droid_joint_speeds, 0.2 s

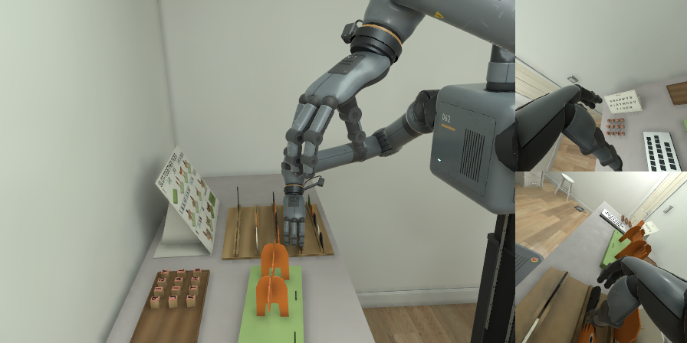R joints 1 57 -15 109 85 -67 -57, 456 -286 54, 0 -1 -100, 25 97 0, 54, tips 17 11 124, 27 82 125, 6 82 125, -16 82 121. L joints 98 95 -64 95 -95 92 -135, 539 333 533, 0 0 -100, -91 -42 0, 96, tips 17 13 122, 29 -106 123, 6 -107 125, -18 -107 121. Torso joints 771. Base. Camera 686 844 701, -9 -94 -34, -99 11 -4

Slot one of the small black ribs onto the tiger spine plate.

[0.01, -0.07, -0.08, -0.11, -0.05, 0.06, -0.09, 0.44, 0.000, 0.000, 0.000, 0.000, 0.000, 0.000, 0.000, 0.000, 0.000, 0.000, 0.000, 0.000, 0.00, 0.00, 0.00, 0.00, 0.00, 0.00, 0.00, 0.00, 0.000, 0.000, 0.000, 0.000, 0.000, 0.000, 0.000, 0.000, 0.000, 0.000, 0.000, 0.000, 0.000, 0.000, 0.000, 0.00]
